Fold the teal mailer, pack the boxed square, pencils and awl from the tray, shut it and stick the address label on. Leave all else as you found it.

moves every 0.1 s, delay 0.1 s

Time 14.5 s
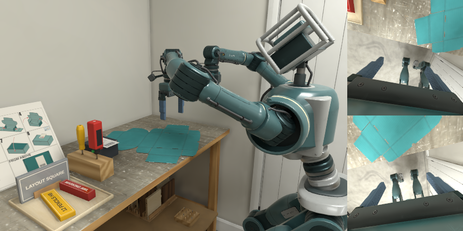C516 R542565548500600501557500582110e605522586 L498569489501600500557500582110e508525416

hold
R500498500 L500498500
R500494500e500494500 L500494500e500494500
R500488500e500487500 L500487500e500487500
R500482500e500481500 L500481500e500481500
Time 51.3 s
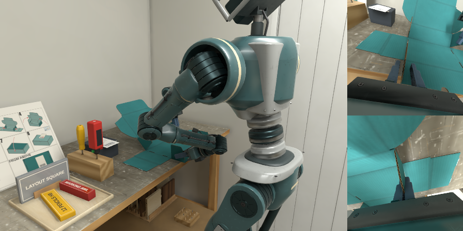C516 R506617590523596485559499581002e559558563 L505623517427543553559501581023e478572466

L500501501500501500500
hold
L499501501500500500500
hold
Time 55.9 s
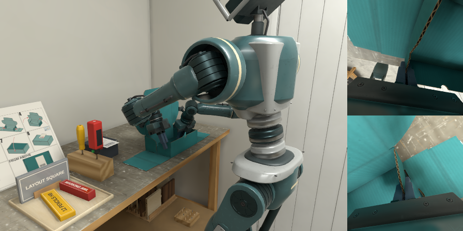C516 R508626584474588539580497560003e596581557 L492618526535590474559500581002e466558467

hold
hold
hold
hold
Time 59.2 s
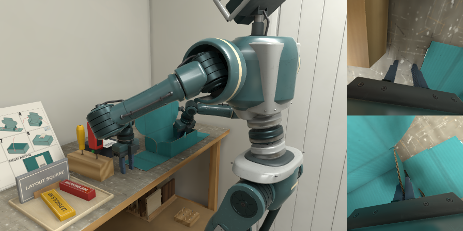C516 R508626584474588539580497560002e596581557 L451629493500600500559500581035e451553422

L505501511
L504501506
hold
L501501502
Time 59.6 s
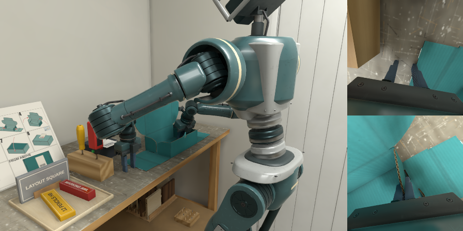C516 R508626584474588539580497560002e596581557 L453629497500600500559500581035e451554424

L501500502
L501496502
L502492502
L502489503
L503488504
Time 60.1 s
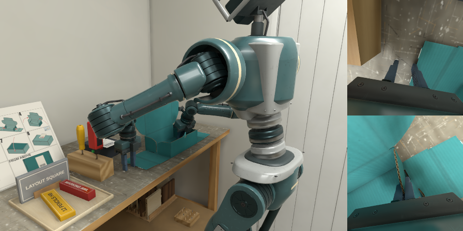C516 R508626584474588539580497560002e597581557 L453627497500600500559500581035e451554424

L503486505
L504485506
L506483508
L507483511
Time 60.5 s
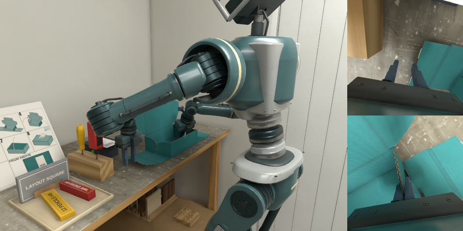C516 R508626584474588539580497560002e597581557 L454621498500600499559501581035e450552425

L510483513
L512483516
L513485517
L514491519e500498517
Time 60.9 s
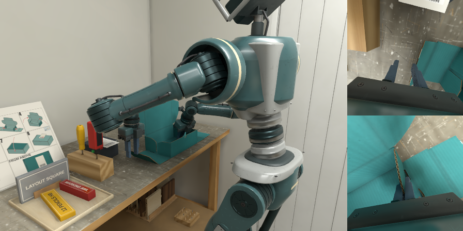C516 R508626584474588539580497560002e596581557 L457614502500600499559501581035e450551428

L514504519
L514516519
L513515517
L512505516
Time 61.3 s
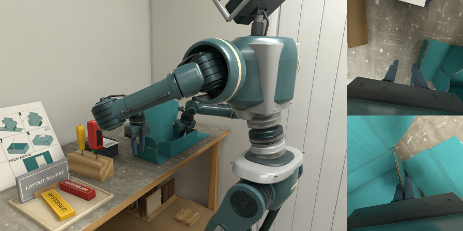C516 R508626584474588539580497560002e596581557 L462616509500600500559500581036e450552435

L512492516
L513481517
L515477520
L517480522
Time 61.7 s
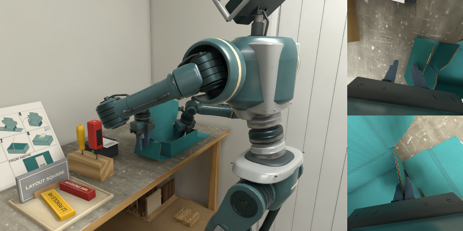C516 R508626584474588539580497560002e596581557 L467612516500600500559500581036e452552442

L518485524
L519489526500500500520
L519494527
L520499527e512498528
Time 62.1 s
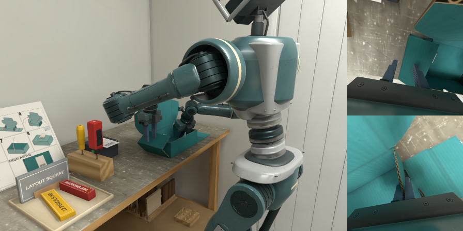C516 R508626584474588539580497560002e596581557 L475606526500600500559500581046e454551452

L519504527
L517509525501500501494
L509515515503500503500
L500519505505500506486
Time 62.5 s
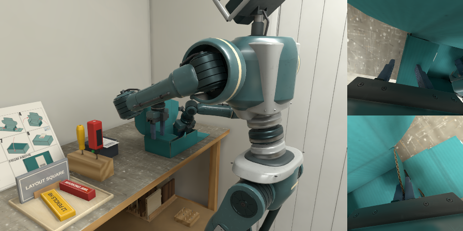C516 R508626584474588539580497560002e596581557 L482608537499600501559500581050e460551464

L493521500507500510500
L490521500509500513493
L491521500511500515500
L489522500511500516500
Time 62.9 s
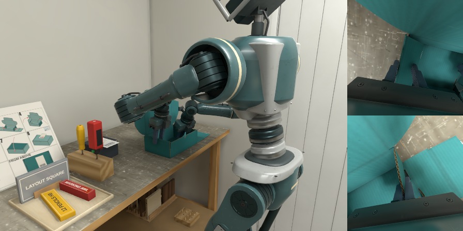C516 R508626584474588539580497560002e596581557 L480615537484598512560500580034e461554462

L491520502512500516500
L492518503511500515500e503508495
L494514500507500510500
L495507499
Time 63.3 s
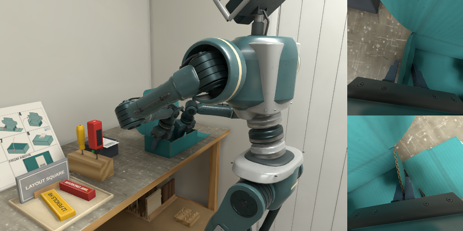C516 R508626584474588539580497560002e596581557 L478622538464589528560499580035e462559459

L496503498499499501465
hold
L497502498499499501500
hold
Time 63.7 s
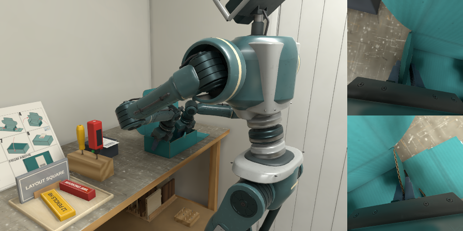C516 R507626584474588539580497560002e596581557 L478623538463588528559499580021e462559459

hold
hold
hold
hold
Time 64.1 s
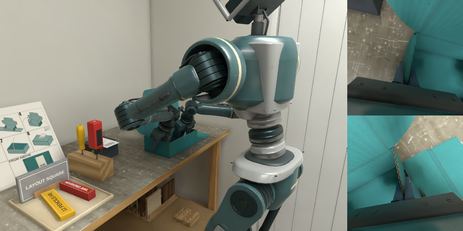C516 R507626584474588539580497560002e596581557 L477623537463588528560499580009e462559458

hold
hold
hold
hold
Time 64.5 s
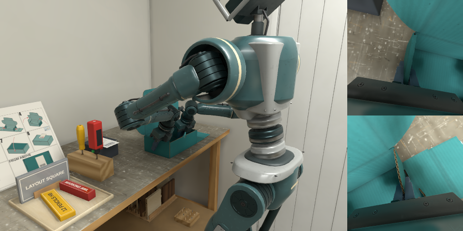C516 R507626584474588539580497560002e596581557 L477623537462588528560500580009e461559458

L500504501500499500509
L499508500
L498513499
L499517499499500500509
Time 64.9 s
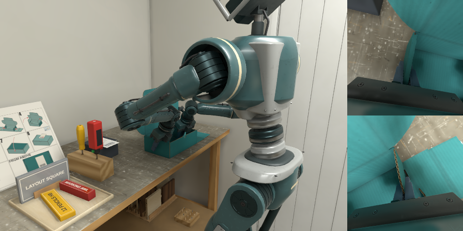C516 R507626584474588539580497560002e596581557 L477624537462588529559500580010e462559458

L499520499
L499522499
L498521499
hold
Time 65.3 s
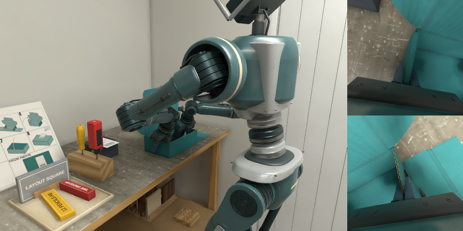C516 R507626584474588539580497560002e596581557 L477626537463589528560500580011e462560458

hold
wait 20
L497513500501499502490
L497508500
L497506500
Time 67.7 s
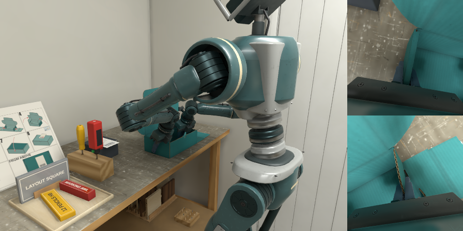C516 R507626584474588539580497560002e596581557 L477626537464589527560499580011e462560458

hold
hold
L497512500501500503497
L497518500
L497519500
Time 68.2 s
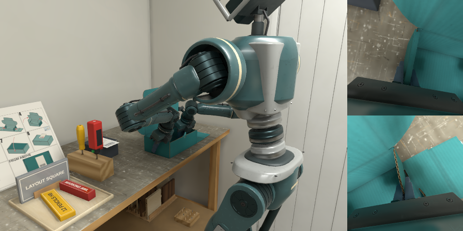C516 R508626584474588539580497560002e596581557 L477626537464589527560500580009e462560458

L497519500502499502509
hold
hold
R499505501500500501511 L497514500501500503490e502502501
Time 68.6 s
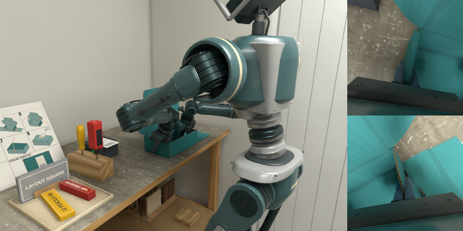C516 R508626584474588539580497560002e596581557 L477626537464589527559499580010e463561458

R499505500 L497509500
R498504499 L497505500
R498500499 L497501500
R498481499 L497500500
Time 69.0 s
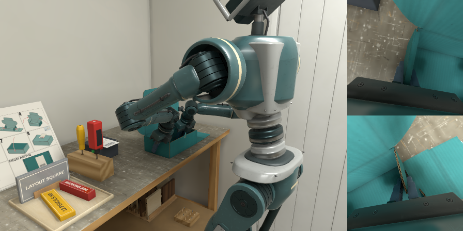C516 R507626584474588539580497560013e596581557 L477626537464590527560500580009e462560458

R499459501
R502447504500499500500 L498501500
R507452507498498497523e498483518
R519471519492494493500
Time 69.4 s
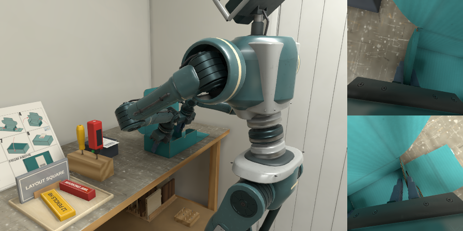C516 R507612584473588538580498561013e595578560 L477625537463589528560500580009e462560458

R532489530487491489500
R539499536485489487500
R540500537485488486500
R539502536486489487500
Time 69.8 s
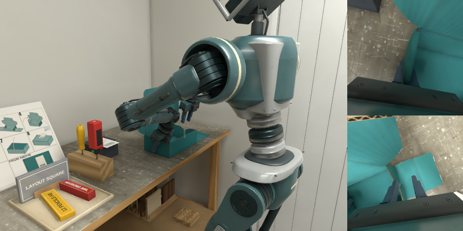C516 R519604595483596522572497570036e599569569 L477625537463589528560500580009e462560458

R538504537487490489500
R535512537490493492500
R532521537494496495500
R529529536498498497500
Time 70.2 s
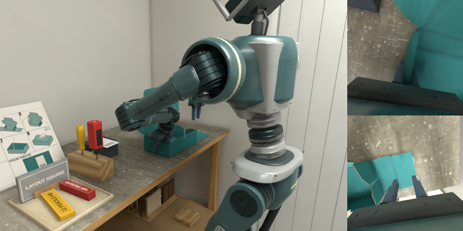C516 R535607611497600502561500579036e601562574 L477625537463589528560500580009e462560458

R525533533
R517537523
R509539512
R502532504
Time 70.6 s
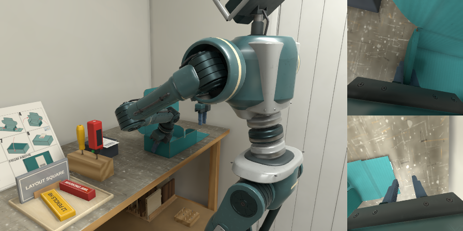C516 R545620624500600499559501580036e601562575 L477625537463589528560500580009e462560458

R500521501
R499510500
hold
hold
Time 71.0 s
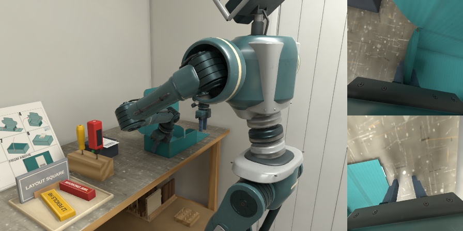C516 R546628625500600500559500580036e599564573 L477625537463589528560500580009e462560458

R499503498
R497501496
R495501494499501500500
R494501492
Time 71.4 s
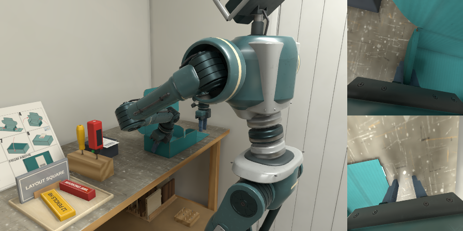C516 R545628625500600501559499580037e599564573 L477625537463589527560500580009e462560458

R495501494
hold
hold
R500500499
